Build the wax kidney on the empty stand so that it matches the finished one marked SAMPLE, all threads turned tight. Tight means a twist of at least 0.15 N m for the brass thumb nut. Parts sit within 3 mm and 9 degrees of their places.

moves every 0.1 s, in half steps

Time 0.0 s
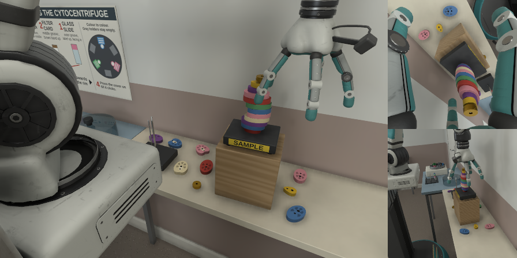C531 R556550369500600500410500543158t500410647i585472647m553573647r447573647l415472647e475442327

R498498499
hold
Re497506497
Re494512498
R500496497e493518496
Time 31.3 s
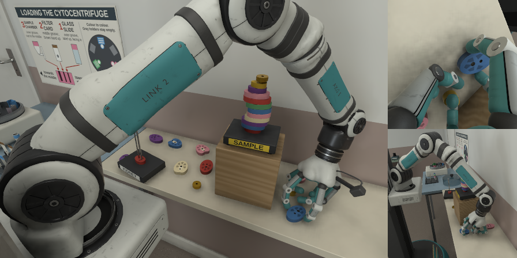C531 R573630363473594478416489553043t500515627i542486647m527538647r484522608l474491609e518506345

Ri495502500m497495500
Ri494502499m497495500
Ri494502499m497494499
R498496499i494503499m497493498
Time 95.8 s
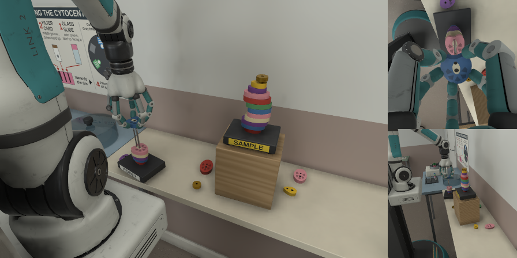C531 R453584404500600501599500485050t500471645i534489646m521528646r480528645l479493646e452467317

R501510498
R501512498
R501516498
R501516498
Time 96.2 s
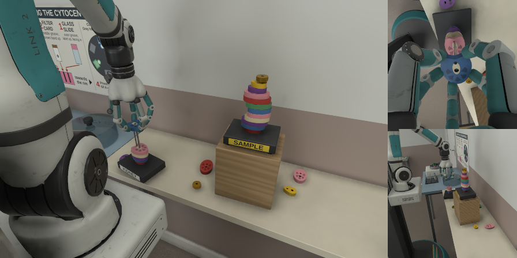C531 R453587404500600501599500485050t500471645i534489646m521528646r480528645l479493646e452467319

R501514498
R501508498
Rt500507497i483508493m488486493r511489494
R501500498
hold
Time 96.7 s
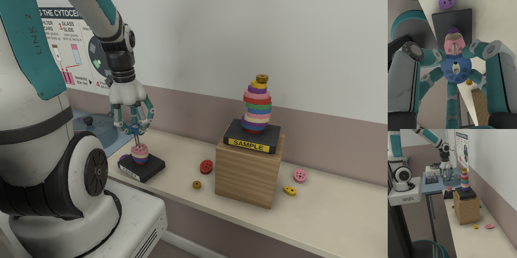C531 R453589404500600501599500485050t500471645i534489646m521528646r480528645l479493646e452467321

hold
hold
R503518497
R503538497
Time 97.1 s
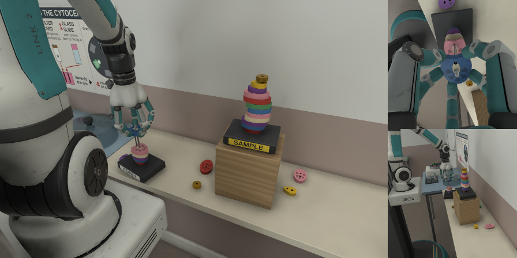C531 R453592404500600501599500485050t500471645i534489646m521528646r480528645l479493646e452467322

R501558498
R501564498
R501552498
R501534498
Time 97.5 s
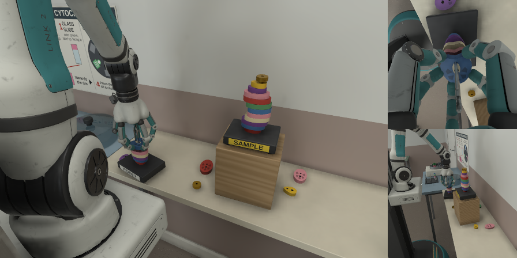C531 R453604404500600500599500485050t500471645i534489646m521528646r480528645l479493646e452468332

R501516498
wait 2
Rt500505498i487506495m491489495r509492496l511504495
Rt500502500i495502499m497496499r503497499l504501499
Rt500499500i501500500m500501500r500501500l499500500
hold
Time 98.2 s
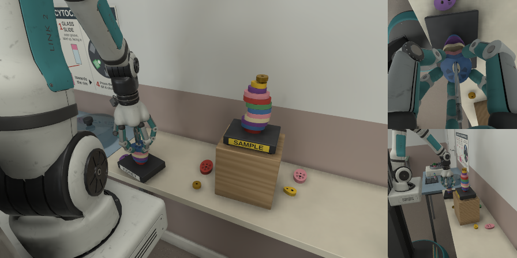C531 R453605404500600501599500485051t500471645i535489646m521529646r479528646l478492646e452469334

Rm500501500r500501500
R501496498t500499500i501500500l499500500
R500482497t500497500i503499500m502502500r499502500l497499500
R500462497t500492501i507498500m504506500r496506500l491497500
R501436498t500491501i507498500m504506500r495507500l487496500
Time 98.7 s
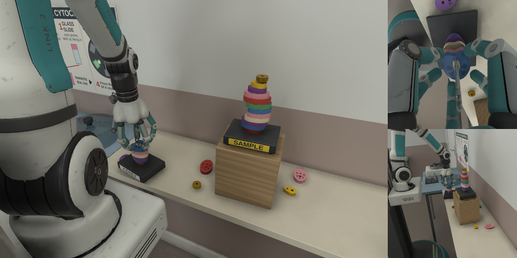C531 R453602404500600501599500485059t500466645i539488646m524532646r477531646l474491646e452468330

R503420497t500492501i504498500m502504500r497505501l486496500
R503420497i500499500m500501500r499502500
R501430498i498500500m499499500r501499500
R500450500i498501500m499498500r501498500
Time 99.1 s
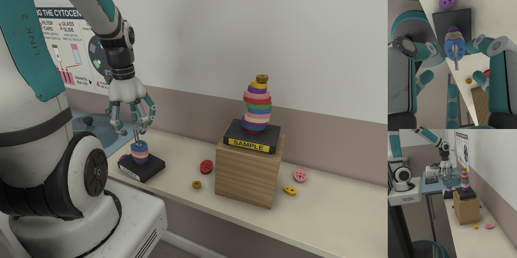C531 R453585404500600501599500485070t500459646i542486646m525536646r474536646l461487646e452467318

R501468498i498501500
R501484498
hold
hold
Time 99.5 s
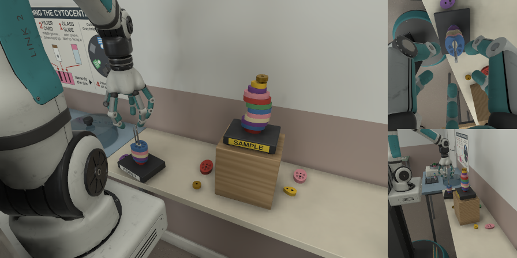C531 R453581404500600501599500485068t500459646i540487646m525534646r475534646l460487646e452467316

hold
hold
Rt500509500i490503500m494491500r493510500l510503500
Rt500512503i492503502m495493502r491512500l508502502
Rt500513503i492503502m495493502l508502502
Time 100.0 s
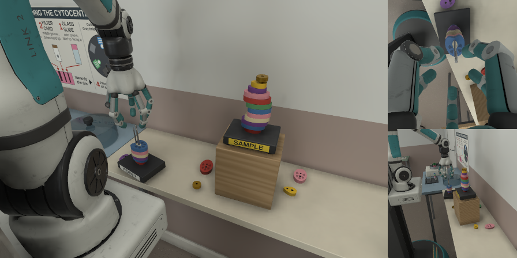C531 R453581404500600501599500485065t500466647i534489647m521529647r470541646l466489647e452467316

Rt500516500i492503501m495493501l508503501
Rt500514497i492503501m495493501l508503501
Rt500510498i491503500m494492500l509503500
Rt500504499i489503499m493491499l510503499
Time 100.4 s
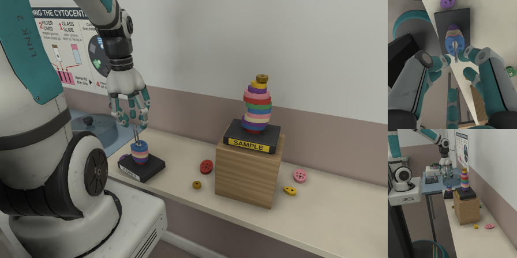C531 R453581404500600501599500485050t500483647i524492649m515520649r466546646l476492649e452467316

Ri490503498m494492498l510503498
Ri493502498
hold
hold
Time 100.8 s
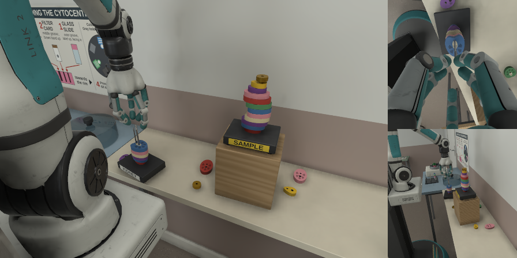C531 R453581404500600501599500485044t500484647i516495647m510514647r466546646l484495647e452467316

R519496505500498500500
R539496512500494500500
R566504521502488501500
R583518528503478503500
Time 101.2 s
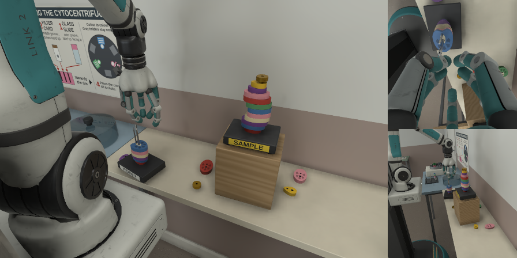C531 R463582408499600501600501492044t500484647i516495647m510514647r466546646l484495647e452467319

R596536528503470503500
R601548529503464503500
R600556527503460505500
R600560524503458505500
